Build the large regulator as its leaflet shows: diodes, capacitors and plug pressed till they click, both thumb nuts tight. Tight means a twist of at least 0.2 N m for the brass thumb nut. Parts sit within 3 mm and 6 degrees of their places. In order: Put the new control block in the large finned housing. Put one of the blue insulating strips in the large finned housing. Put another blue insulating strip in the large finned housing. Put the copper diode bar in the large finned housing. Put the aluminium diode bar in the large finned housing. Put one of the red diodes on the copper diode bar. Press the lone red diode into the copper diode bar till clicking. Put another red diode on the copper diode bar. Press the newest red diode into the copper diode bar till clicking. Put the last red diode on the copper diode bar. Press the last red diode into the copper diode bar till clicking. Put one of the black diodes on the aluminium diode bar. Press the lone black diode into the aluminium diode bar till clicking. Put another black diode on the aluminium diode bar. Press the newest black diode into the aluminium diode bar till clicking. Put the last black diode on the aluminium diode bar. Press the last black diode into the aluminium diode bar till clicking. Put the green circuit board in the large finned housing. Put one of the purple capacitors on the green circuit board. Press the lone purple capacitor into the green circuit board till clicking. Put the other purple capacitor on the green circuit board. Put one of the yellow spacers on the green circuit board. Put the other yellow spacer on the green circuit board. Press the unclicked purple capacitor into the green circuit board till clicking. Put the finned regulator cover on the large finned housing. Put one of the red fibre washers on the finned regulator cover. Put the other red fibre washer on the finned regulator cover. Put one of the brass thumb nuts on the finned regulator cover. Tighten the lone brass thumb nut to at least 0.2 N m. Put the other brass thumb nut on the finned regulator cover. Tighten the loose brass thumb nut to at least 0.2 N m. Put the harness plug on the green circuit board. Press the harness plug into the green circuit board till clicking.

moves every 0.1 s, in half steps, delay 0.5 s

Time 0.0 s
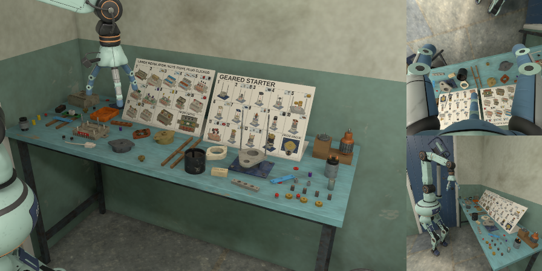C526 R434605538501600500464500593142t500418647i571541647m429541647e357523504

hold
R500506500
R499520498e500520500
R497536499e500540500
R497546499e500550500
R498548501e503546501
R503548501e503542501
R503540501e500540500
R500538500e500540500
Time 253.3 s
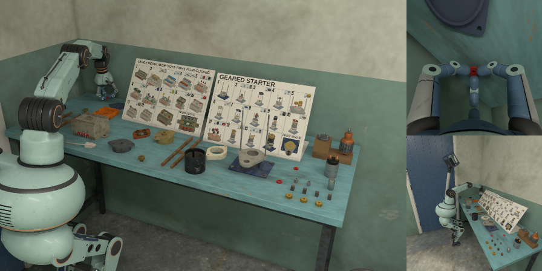C526 R375690751504599510400504499014t500483633i513507632m488507633e369609660

R444478386
R449480395m504498497
R468486435
R489496479
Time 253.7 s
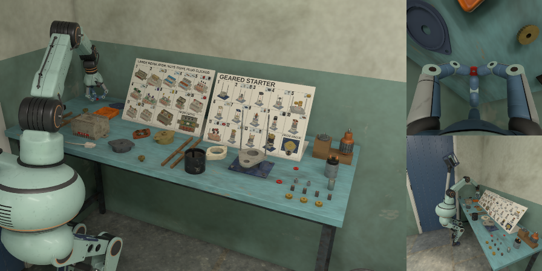C526 R365685730504599511400504499014t500483633i513507632m489506633e366583647

Ri497498498m503499498
Rt500502498
R500500500
B500498500
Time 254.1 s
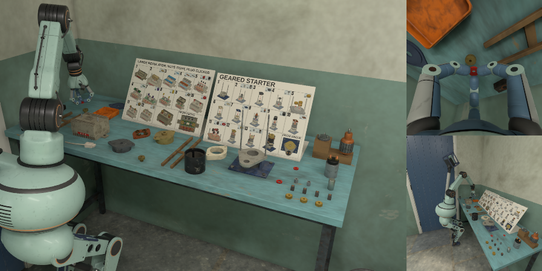C526 R354680706504599511400504499014t500483633i513507632m489507633e363566631

Rt500502499 B500493500
B501488500
B502483500
B502479500
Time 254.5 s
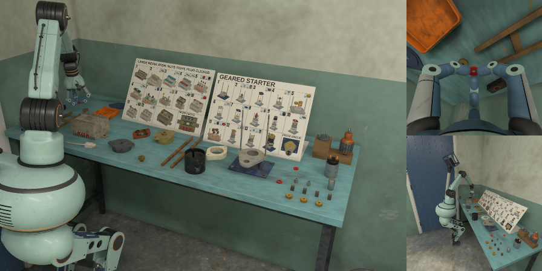C526 R352679703504599510400504499014t500483633i513507632m489507633e362565629

B502475500
B502472500
B502468500
B503466500
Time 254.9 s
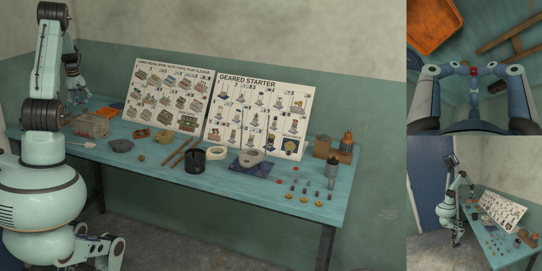C526 R355679702504599510400504499014t500483632i513507632m489507633e365565628

B503464500
B503464500
B503463500
B503464501
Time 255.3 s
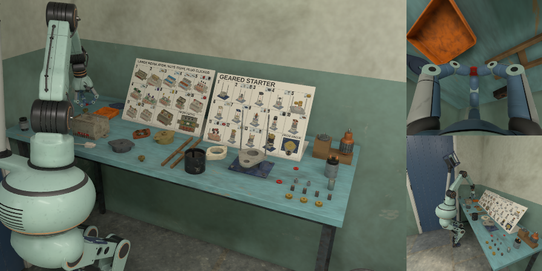C526 R364679698504599509400504499014t500483632i513507632m489507633e375565625

B503464501
B503466500
B502468500
B502472500
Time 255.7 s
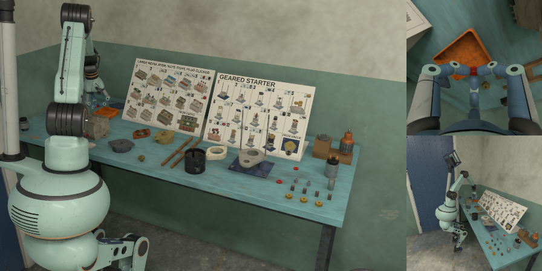C526 R379679693504599510400504499014t500483632i513507632m489507633e389565619

B502475500
B502479500
B501483500
B501488500
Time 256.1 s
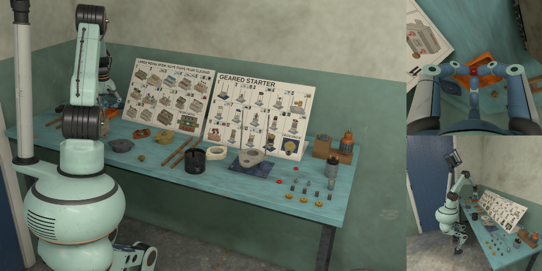C526 R394679687504599510400504499014t500483632i513507632m489507633e404565614

B501492500
hold
hold
hold
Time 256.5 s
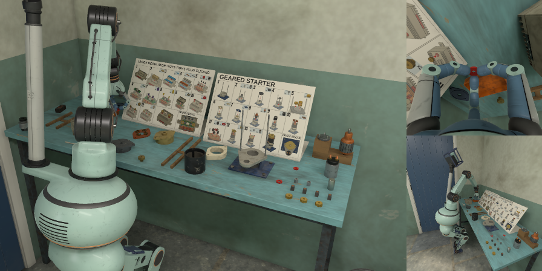C526 R404679683504599510400504499014t500483632i513507632m489507633e414565610

R500492500
R500482500
R499478498
R491480494500498500500
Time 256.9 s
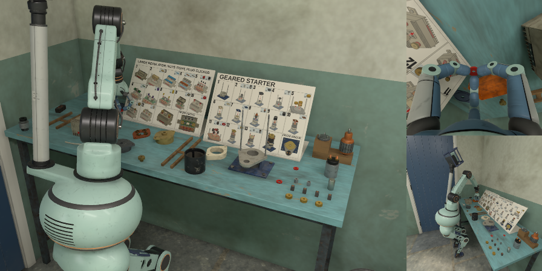C526 R408679682504599510400504499014t500483632i513507632m489507633e418565608

R468480480497486499500
R443480463494474499500
R424480449493464500500
R412480440491460501500
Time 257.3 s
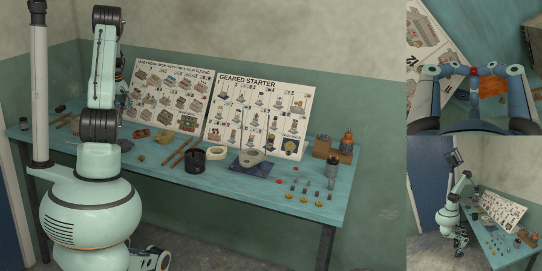C526 R408678682504599510400504499014t500483632i513507632m489507633e418564607

R407480436491458501500
R407480436491458501500i496498497
R411482439492458503500t500503499i496497497m503498498
R418488446492462503500
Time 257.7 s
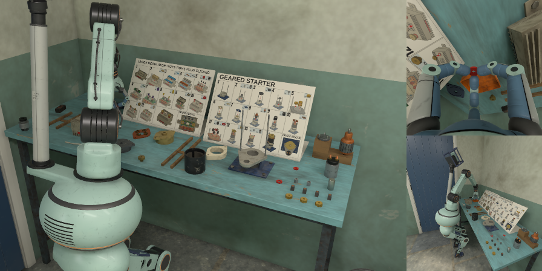C526 R401673678504600508401505488014t500483632i513507632m489507633e416561604

R443508463493474504500t500503498m504498498
R472528482
R492522495498498501500m503499498
R499508498t500502499i497498498m502499499
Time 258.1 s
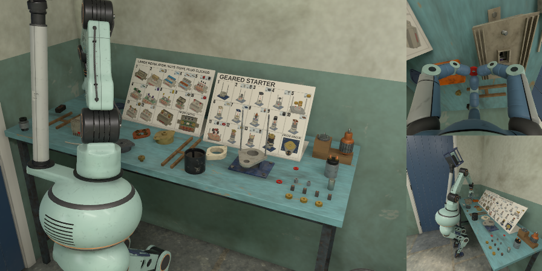C526 R384669665502600504408504462014t500483632i513507632m489507633e411558597

hold
hold
hold
hold
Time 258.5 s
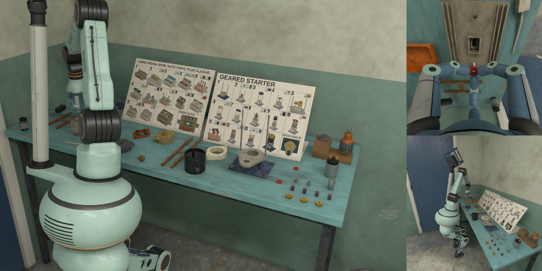C526 R369670655500600500419500442014t500483633i513507632m489506633e407557596

R499504503504500507500
R498510504508500512500
R499512503506500510500
R498510501
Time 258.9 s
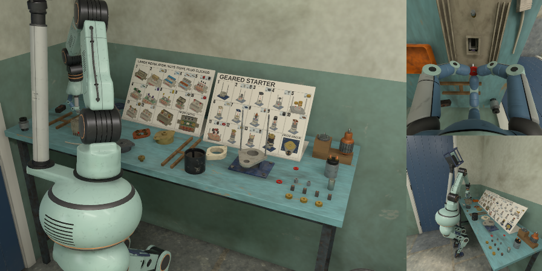C526 R369671655500600500419500441014t500483633i513507632m489506633e407558597

R500512500
R498514501
hold
hold
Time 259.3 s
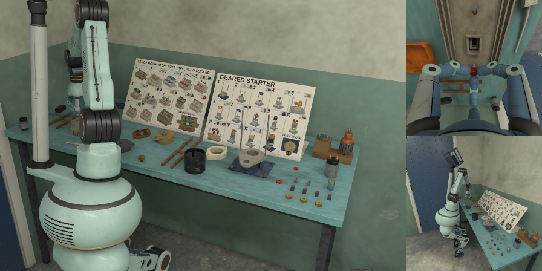C526 R369672656495600503419498441014t500483633i513507632m489506633e408557596

Rt500503498m502499498
Ri496498497m503499498
R500502500
R500508500m503498498
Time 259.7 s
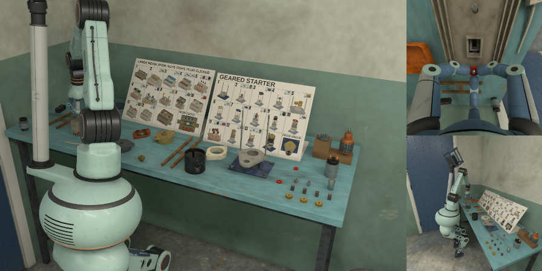C526 R369675656494600504419497441014t500483633i513506632m489506633e408558597

R498512501i497498498m502499499
R498510501t500501499i499499499m501500499
Rt500499500i501501500m499501500
Rt500497500i503502500m497502500
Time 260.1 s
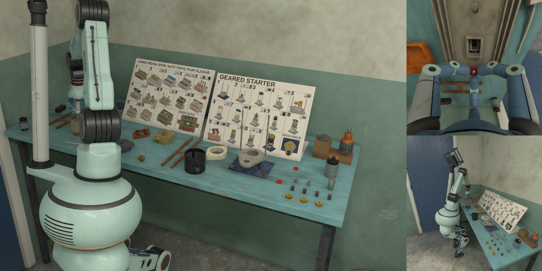C526 R369675656494600504419497441014t500483633i513506632m489506633e408558597

R500500500t500494500i505503500m495503500
Rt500496500i505503500m493504500
Ri503503501
hold
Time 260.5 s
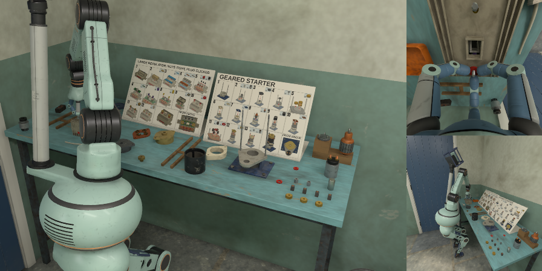C526 R369676656494600504419497441014t500483633i513506632m489506633e408558598

hold
hold
hold
R500486500
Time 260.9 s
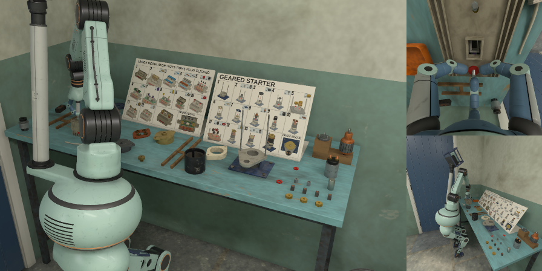C526 R368676656494600504419497441023t500478633i517509632m485509632e408558598

R500470500t500498500i502501500m498501500
R500456500
R500450500
R500468500
hold
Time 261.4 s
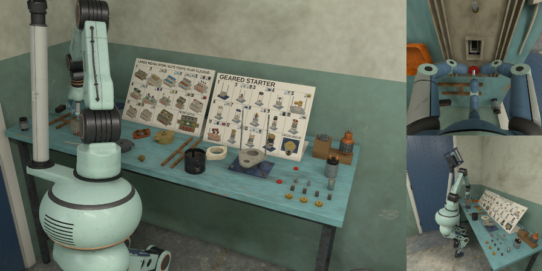C526 R369676656494600504419497441027t500478633i518511633m481511633e408558598

R498500501
hold
B500499500
B500494500
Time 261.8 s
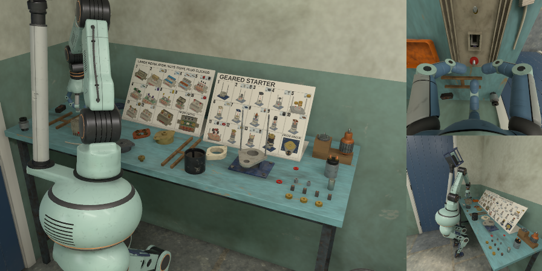C526 R369668656494600504419497441031t500476632i520512633m480512633e410556593

B499487500
B499481500
B499481500
B499487500
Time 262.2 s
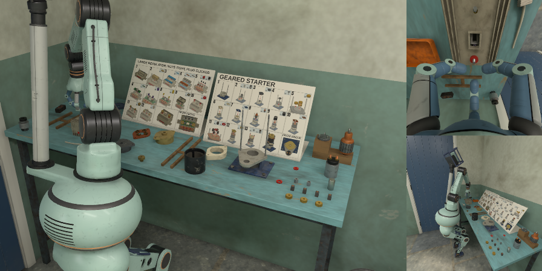C526 R368666656494600504419497441032t500476632i520512633m480512633e410555593

hold
hold
hold
hold
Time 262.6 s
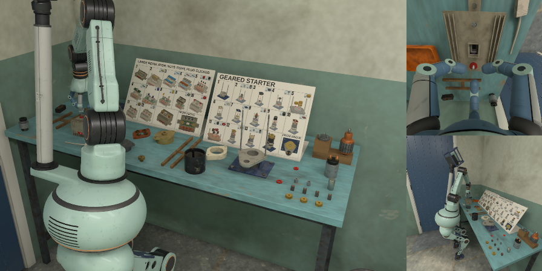C526 R374666653494600504419497441032t500476632i520512633m480512633e414555591

hold
hold
R515480497500502500500
R536462493500504500500
